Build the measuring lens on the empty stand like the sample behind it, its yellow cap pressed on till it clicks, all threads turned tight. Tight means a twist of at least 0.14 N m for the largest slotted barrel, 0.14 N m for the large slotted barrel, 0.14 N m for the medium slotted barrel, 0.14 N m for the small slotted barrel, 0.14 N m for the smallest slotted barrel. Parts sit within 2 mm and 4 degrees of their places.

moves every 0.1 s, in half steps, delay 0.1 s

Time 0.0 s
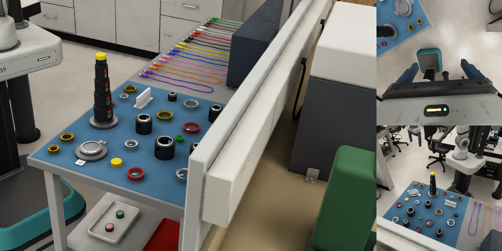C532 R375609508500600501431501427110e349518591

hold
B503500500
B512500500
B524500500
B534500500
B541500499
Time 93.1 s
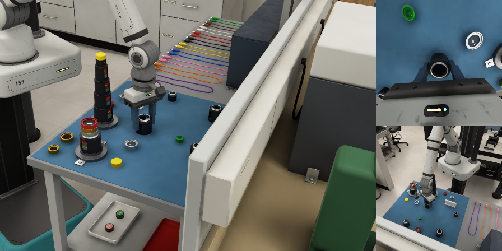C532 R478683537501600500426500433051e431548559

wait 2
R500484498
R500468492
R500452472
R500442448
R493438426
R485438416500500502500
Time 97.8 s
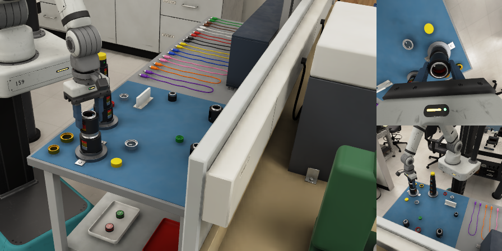C532 R444663504500600500426500432051e403534548

R498510500
R500510502
R500510500
R500508500
hold
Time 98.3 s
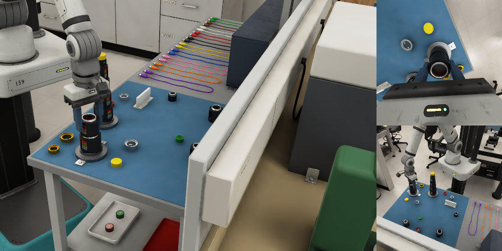C532 R444666504500600500426500432051e405535547

hold
R498502500500546500500
R498502500500592500500
R500502500500618500500
R500502500500620500500
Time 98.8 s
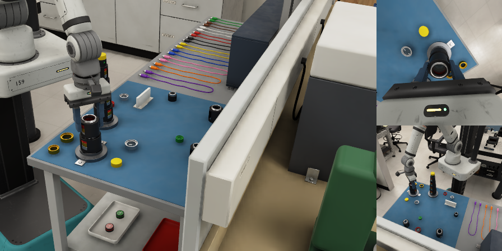C532 R444666504500600500410500456051e405535546

R500502500500620498500
R500502500500620498500
R500502500500620500500
R500502500498620498500
R500502500498620498500
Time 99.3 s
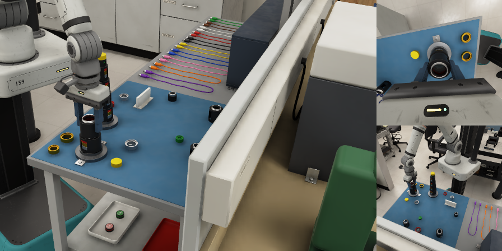C532 R444666504500600500416499554051e405536546

R500502500500620498500
R500502500500620498500
R500502500500620500500
R500502500500620500500
R500502500498614500500
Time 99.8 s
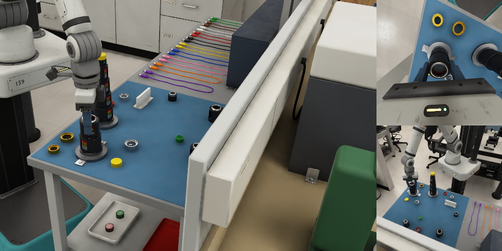C532 R444667504500600500503500600051e405536546

R500502500498580500500
R500502500500542500510
R500502500500516500509
hold
R500500500498500500500
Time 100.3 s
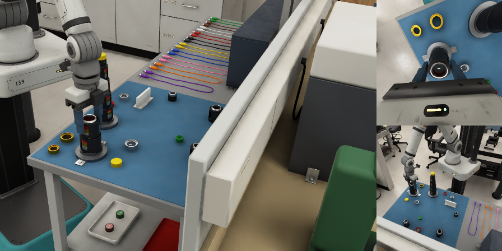C532 R444667504500600501558499581060e405536546

hold
hold
hold
hold
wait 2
R500500500500456500500
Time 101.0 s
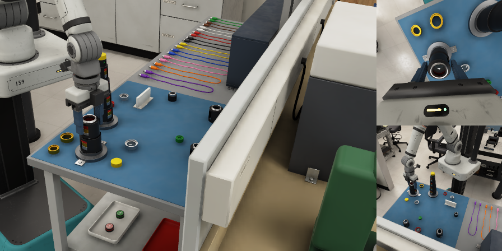C532 R444667504500600500558500581060e405536546

R500500500500414500500
R500500500500390500500
R500500500500388500500
R500498500500386500500
R500498500500386502500
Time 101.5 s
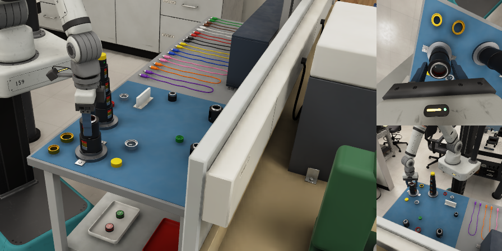C532 R444667504500600500485500599060e405536546

R500500500500388502500
R500500500500388500500
R500500500500388500500
R500498500500388500500
R500500500500388502500
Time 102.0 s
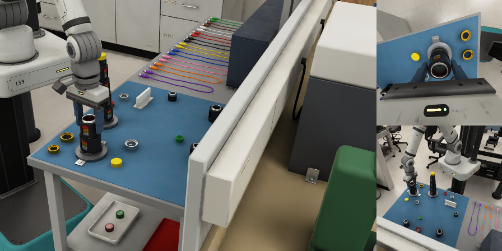C532 R444667504500600500410500544060e405536546

R500500500500386502500
R500500500500386500500
R500500500500388500500
R498500500500388500500
R500500500500388502500
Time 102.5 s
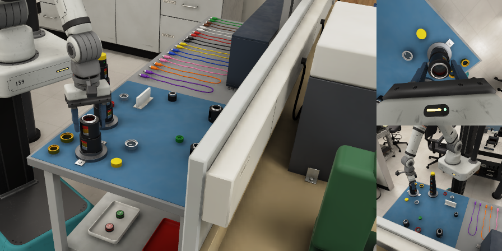C532 R444667504500600500413500450060e405536546

R500498500500388502500
R500500500500388500500
R500500500500386500500
R500500500500386500500
R500498500500388500500
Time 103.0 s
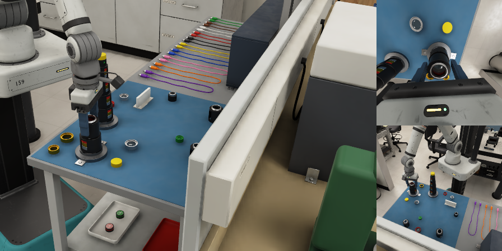C532 R444667504500600500493500400060e405536546

R500500500500388500500
R498500500498388500500
R500500500498386502500
R500498502500388502500
R500500500500388502500
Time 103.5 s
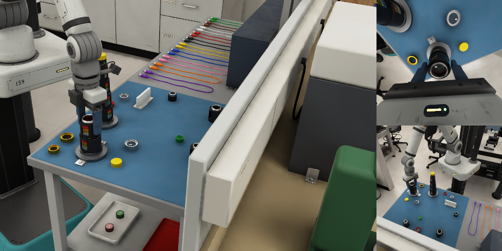C532 R444667504500600500579500439060e405536546

R500500500500388500500
R500500500500386500500
R500498500500386500500
R500500500500394500500
R500500500500432500500
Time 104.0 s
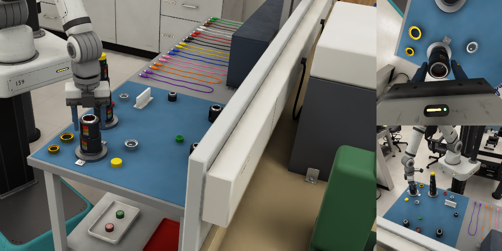C532 R444667504500600500595500531060e405536546

R498500500500472500500
hold
R500498500500500500480
hold
hold
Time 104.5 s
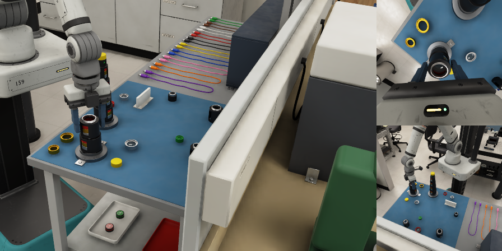C532 R444667504500600500586500550057e405536546

hold
hold
hold
R500500500500546500500
R500500500500592500500
R500500500500618500500
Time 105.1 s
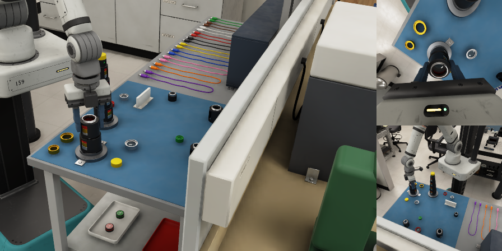C532 R444667504500600500595500533051e405536546

R500500500500618498500
R500500500500620498500
R500500500500620498500
R500500500500620498500
R500500500500620498500
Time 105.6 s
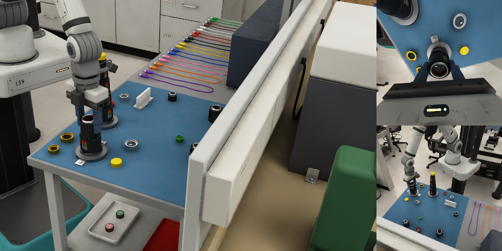C532 R444667504500600500577500436051e405536546

R500500500500620498500
R502500500498620498500
R502500500498620498500
R502500500498620498500
R502500500498620498500
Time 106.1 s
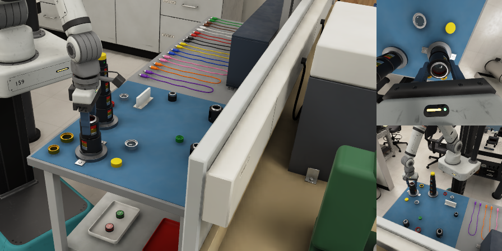C532 R444667504500600501484500401051e405536546

R502500500498620498500
R502500500498620498500
R500500500498620500500
R500500500500620500500
R500500500500618498500
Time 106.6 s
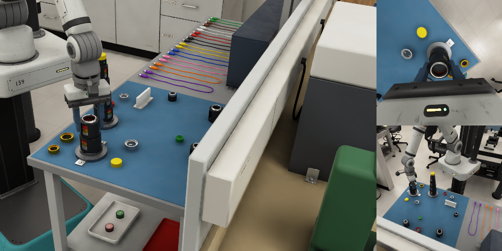C532 R444667504500600500407500464051e405536546

R500500500498618500500
R500500498500620500500
R500500498500620498500
R500500500498620500500
R500500498498620500500
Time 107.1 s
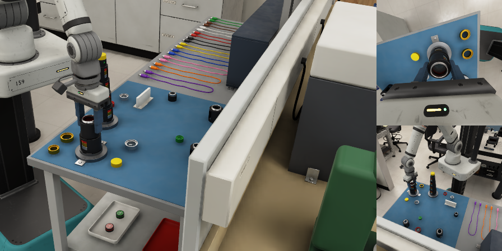C532 R444667504500600500421500561051e405536546

R500500498500620498500
R500500500498620498500
R500500500498620500500
R500500500500620500500
R500500500498612498500
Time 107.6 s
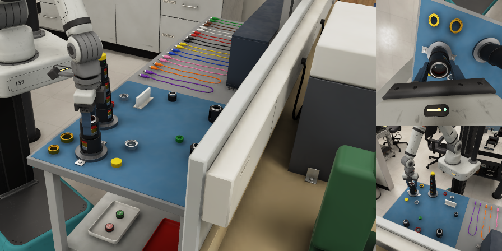C532 R444667504500600500513500599051e405536546

R500500500498580500500
R500500500500542500510
R500500500500514500509
hold
hold
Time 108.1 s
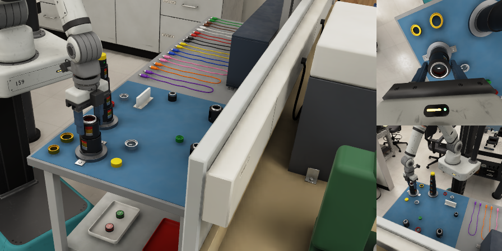C532 R444667504500600500558500582061e405536546

hold
hold
R500500500500454500500
R498500500500408500500
R498500500500382500500
R498500500500380500500
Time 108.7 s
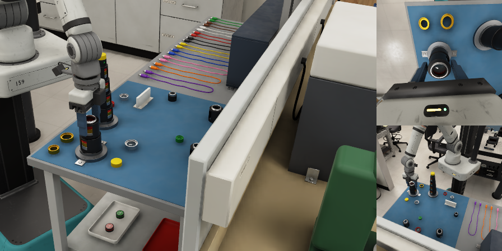C532 R444667504500600500531500595060e405536546

R500500502500380500500
R500500502500380500500
R500498500500378500500
R500498500498378500500
R500500500498380500500
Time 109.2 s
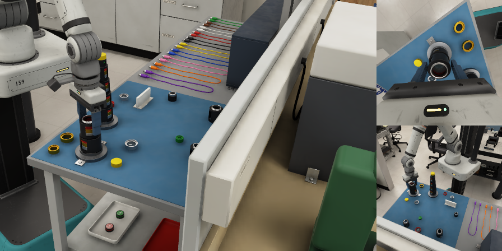C532 R444667504500600500426500567060e405536546

R498500502500380502500
R498500500500380502500
R500500500500380502500
R500500500500380500500
R500500500500378500500
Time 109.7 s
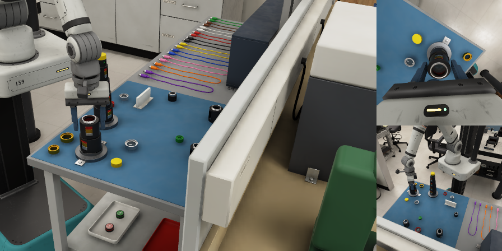C532 R444667504500600500404500471060e405536546

R500500500500378500500
R500498500500380502500
R500498500500380502500
R500500500500380500500
R500500500500380500500
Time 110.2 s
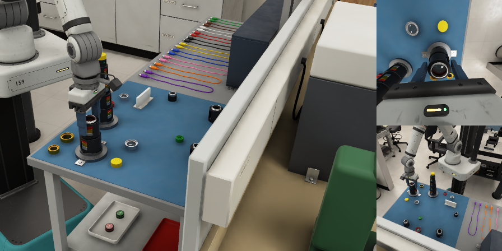C532 R444667504500600500478500403060e405536546

R500500500500380500500
R500500500498378500500
R498500500498380500500
R498498502500380502500
R500498500500380502500
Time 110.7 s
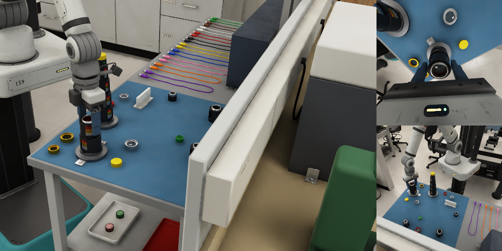C532 R444667504500600500573500431060e405536546

R502500500500378500500
R500500500500380500500
R498500500500380500500
R500500500500388500500
R500500500500426500500
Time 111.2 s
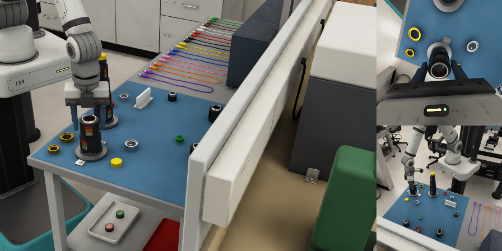C532 R444667504500600500596500528060e405536546

R500500500500468500500
hold
R500500500500500500480
hold
hold
hold
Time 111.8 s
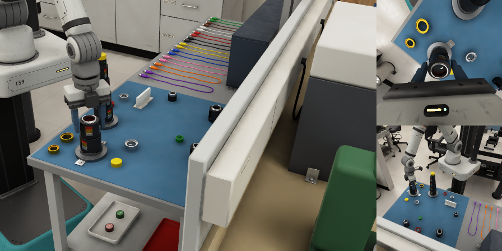C532 R444667504500600500587500550060e405536546

hold
hold
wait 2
R500498500500546500500
R500498500500592500500
R500498500500618500500
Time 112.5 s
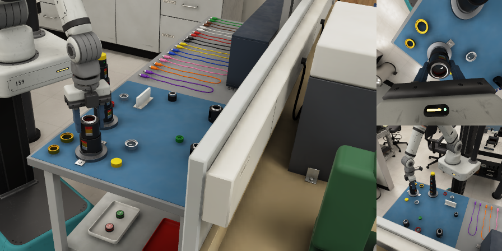C532 R444667504500600500591500541051e405536546

R500498500500618500500
R500498500500620500500
R500498500500620498500
R500498500500620498500
R500498500500620500500
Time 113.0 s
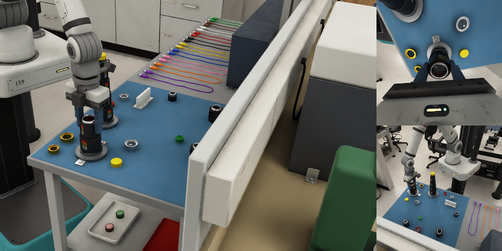C532 R444667504500600500582500443051e405536546

R500498500500620498500
R500498500498620498500
R500498500498620500500
R500498500500620500500
R500498500498618498500
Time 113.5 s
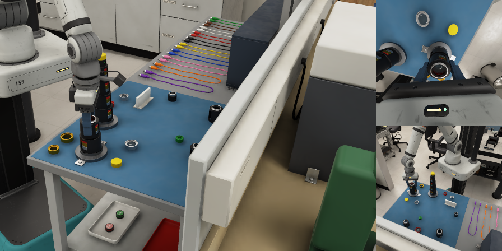C532 R444667504500600500493500400051e405536546

R500498500498618500500
R500498500500620500500
R500498500500620500500
R500498500500620500500
R500498500500620500500
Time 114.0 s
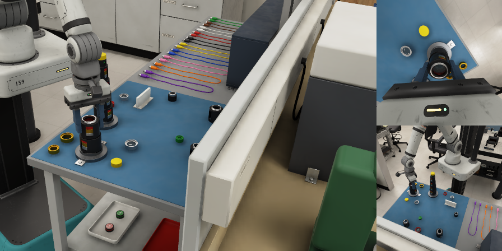C532 R444667504500600500411500455051e405536546

R500498500500620500500
R500498500500620500500
R500498500500620500500
R500498500498620500500
R500498500498618498500
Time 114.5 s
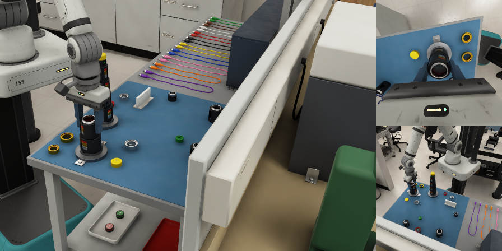C532 R444667504500600500411500545051e405536546

R500498500500618498500
R500498500500620498500
R500498500498620498500
R500498500498620500500
R500498500498614500500
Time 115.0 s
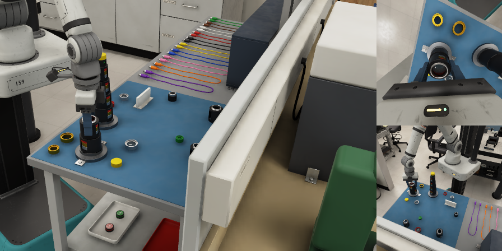C532 R444667504500600500493500600051e405536546

R500498500498580498500
R500498500498542500510
R500498500498514500509
hold
hold
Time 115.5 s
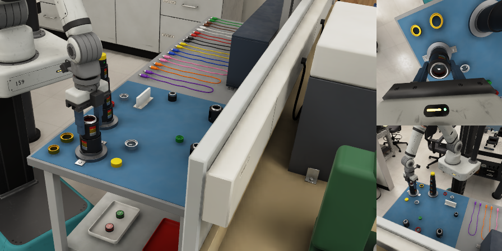C532 R444667504500600500558500581057e405536546

hold
hold
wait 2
R500500500500456500500
R500500500500414500500
R498500500500390500500
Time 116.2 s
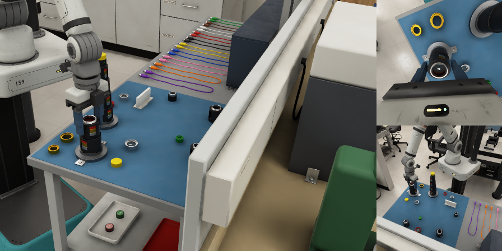C532 R444667504500600500550500586060e405536546

R498500500500388502500
R500500500500386502500
R500500500500386500500
R500500500500388500500
R498498500500388500500
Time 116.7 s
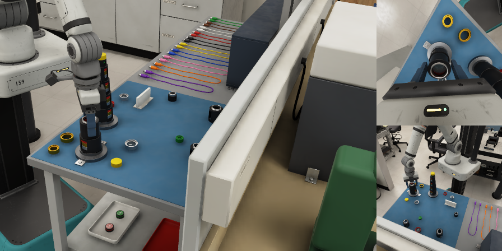C532 R444668504500600500457500590060e405536546

R500498500500388502500
R500500500500386502500
R500500500500386502500
R500500500500388500500
R500498500500388500500
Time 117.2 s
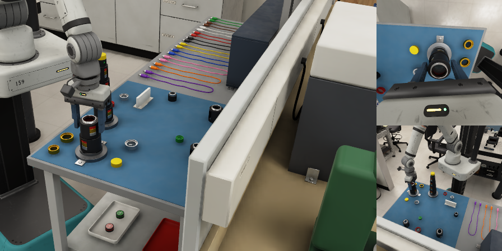C532 R444667504500600500401500515060e405536546

R500500500500388500500
R500500500500386502500
R500500500500386502500
R500498500500388502500
R500500502500388500500
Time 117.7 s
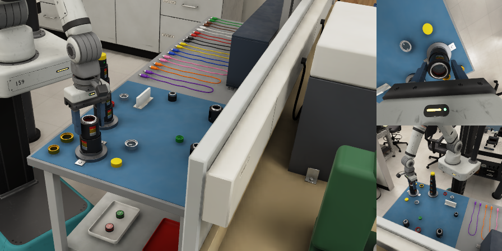C532 R444667504500600500432500426060e405536546

R500500500500388500500
R498500500500386500500
R500498500500388502500
R500500502500388502500
R500500500500388500500
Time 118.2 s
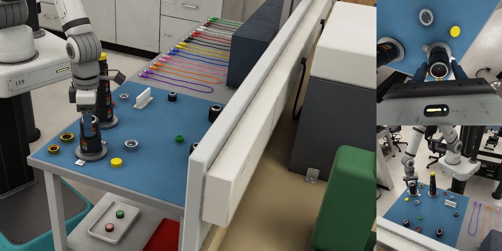C532 R444667504500600500523500403060e405536546

R498500500500386500500
R498498500500386500500
R500500500500388500500
R502500500500388500500
R500500500500388500500
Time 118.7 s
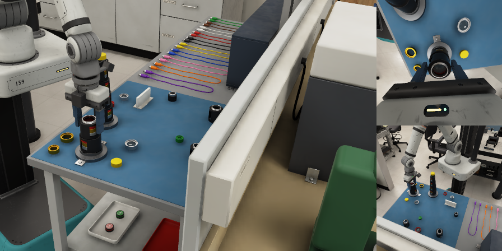C532 R444667504500600500593500464060e405536546

R500498500500386500500
R500500500500394500500
R500500500498430500500
hold
R500498502500496500500
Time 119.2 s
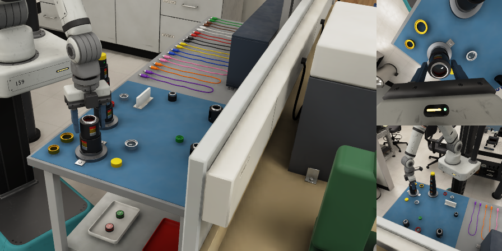C532 R444668504500600500587500549060e405536546

R500498500500500500480
hold
hold
hold
hold
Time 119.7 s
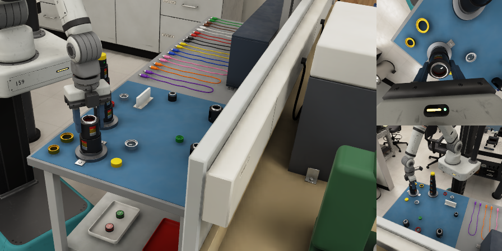C532 R444667504500600500586500551052e405536546

hold
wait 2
R500500500500546500500
R500500500500592500500
R500500500500618500500
R500500500500620500500
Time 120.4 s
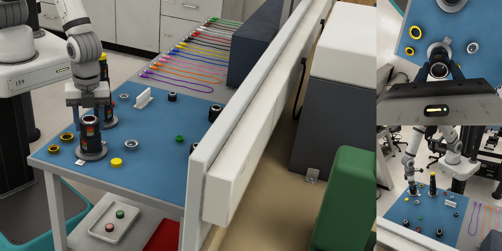C532 R444667504500600500599500514051e405536546

R500500500500620498500
R500500500500618498500
R500500500500618498500
R500500500500620498500
R500500500500620498500
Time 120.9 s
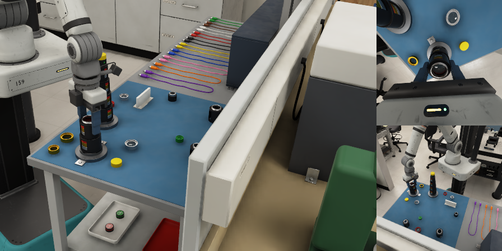C532 R444667504499600500563500422051e405536546

R500500500500620498500
R500500500500620498500
R500500500498620498500
R500500500498620498500
R500500498498620498500
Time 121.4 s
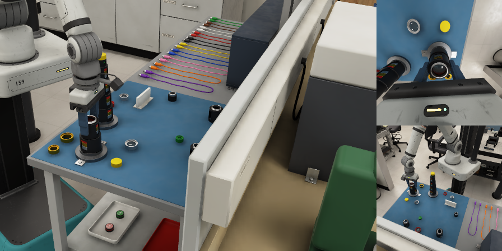C532 R444667504500600500465500406051e405536546

R500500498498620498500
R500500498500620500500
R500500498500618500500
R500500498500616500500
R500500498500602500500
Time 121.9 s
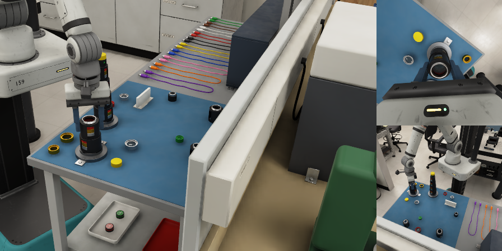C532 R444667504500600500402500482051e405536546

R500500498498586500500
R500500498498564500500
R500500498500548500500
R500500498500532500500
R500500498500522500500
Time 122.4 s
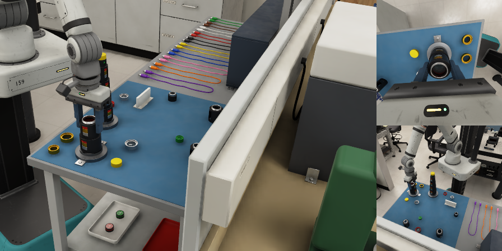C532 R444667504500600500409500542051e405536546

hold
hold
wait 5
R500500498500502500510
hold
hold
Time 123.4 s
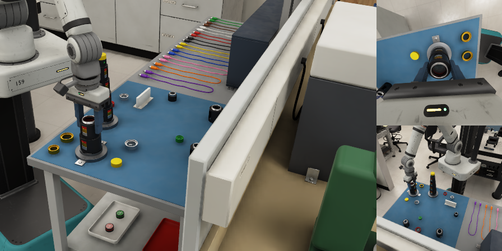C532 R444667504500600500412500548051e405536546

hold
R500492502
R500476502
R500460502
R500450502
